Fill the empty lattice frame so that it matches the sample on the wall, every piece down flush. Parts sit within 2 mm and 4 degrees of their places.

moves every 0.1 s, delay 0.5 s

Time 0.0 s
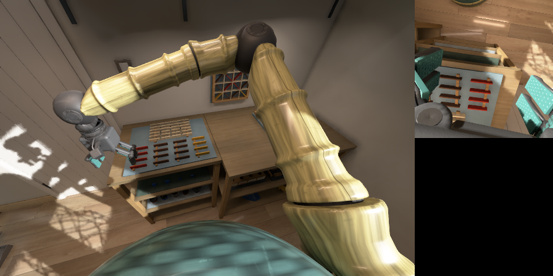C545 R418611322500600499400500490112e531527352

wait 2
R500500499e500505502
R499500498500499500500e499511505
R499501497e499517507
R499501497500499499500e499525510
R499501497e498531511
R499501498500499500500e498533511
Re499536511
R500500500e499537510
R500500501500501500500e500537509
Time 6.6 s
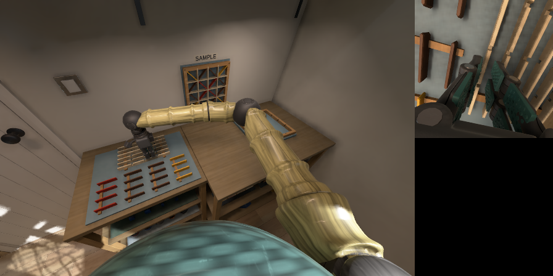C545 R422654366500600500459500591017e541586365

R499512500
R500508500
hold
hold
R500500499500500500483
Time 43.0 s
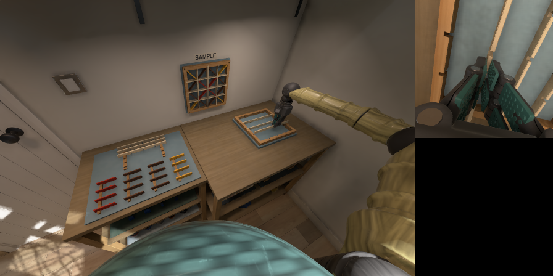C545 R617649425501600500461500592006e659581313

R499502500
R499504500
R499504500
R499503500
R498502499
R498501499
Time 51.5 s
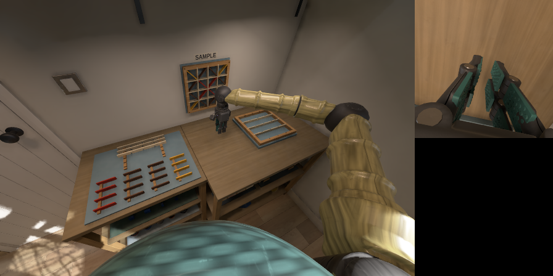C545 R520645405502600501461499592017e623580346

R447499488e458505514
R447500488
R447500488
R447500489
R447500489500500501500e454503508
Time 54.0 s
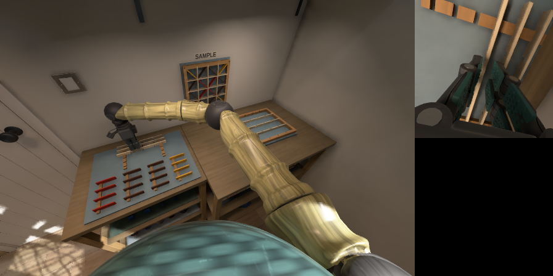C545 R396653380500600499459501591017e513585358

R501500500
hold
hold
R500505500
R500510500e501510499
R500511500e501511499
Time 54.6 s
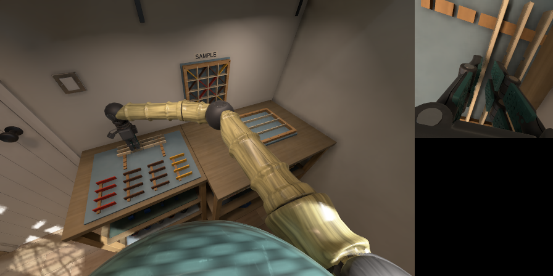C545 R397653380500600500459500591017e514585359

R500509500e499504500
R500507500e498502500
R500502500e499501500
Re499500500
hold
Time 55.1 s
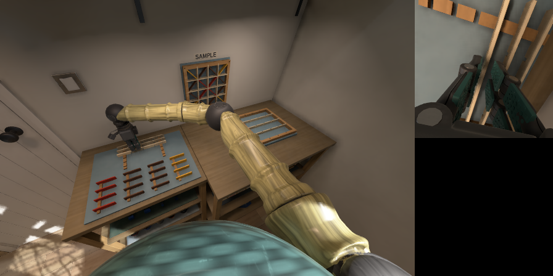C545 R397656380500600499459500591017e514588359

hold
R500500500500500500483
hold
hold
hold
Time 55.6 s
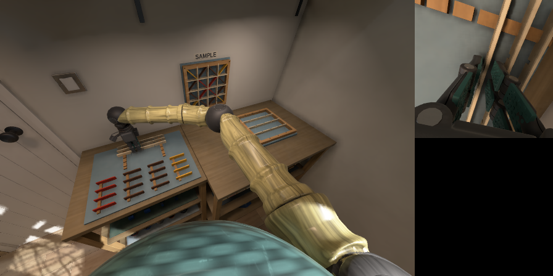C545 R397658381500600500459500591017e514589359

hold
hold
R500496500
R500491500
R501482500
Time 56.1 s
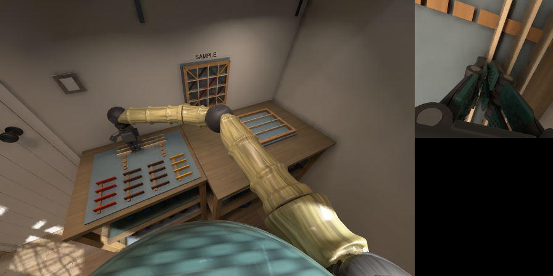C545 R397658381500600500459500591006e514589358

R504474501500501500500
R516470505500504500500
R530471510500506500500
R542478514499508500500
R548486516499510500500e547495511
R550493517500511500500e548500509
R551497518500511500500
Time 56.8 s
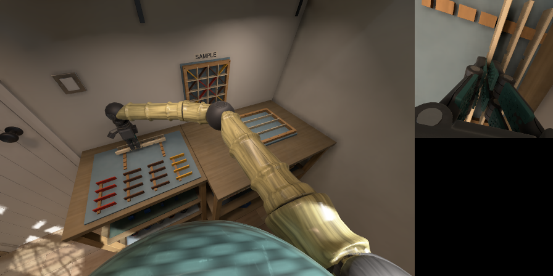C545 R397651381500600500460500591006e515585359

R551499517499511500500
R551499517499511500500
R551500517500511499500
R551500517500511499500
R550500517500510500500
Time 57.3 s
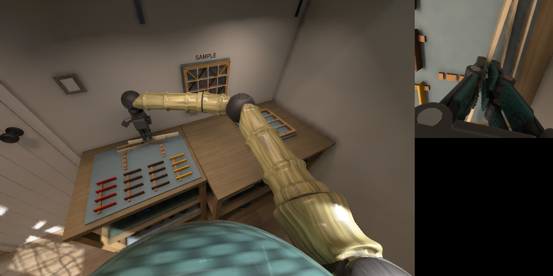C545 R419641388499600500475499597006e537580364

R551499517500510500500
R551499517500511500500e544505494
R551499517500511500500
R550501517500510500500
R550501517500510499500
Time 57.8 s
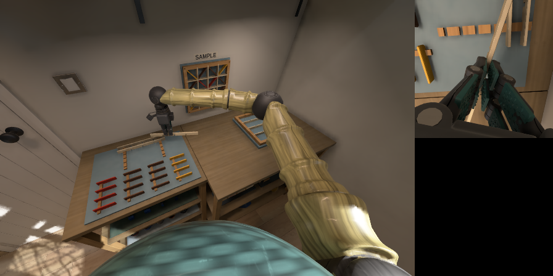C545 R447641397499600500495500600006e563579365

R550500517500511499500e538502489
R551499517500511500500
R551500517500511500500
R550500517500511500500
R550500516500510500500
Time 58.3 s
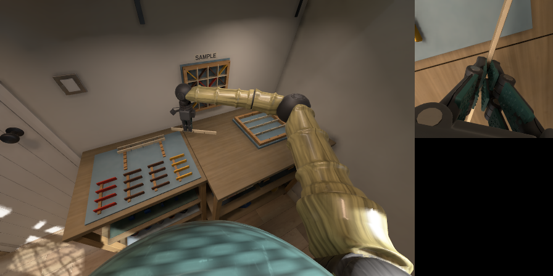C545 R475642406498600501515499599006e587580361

R551499516500510500500e530501486
R551499517500511499500e528504486
R550499517500511499500
R550499517500511500500
R550501516500510500500
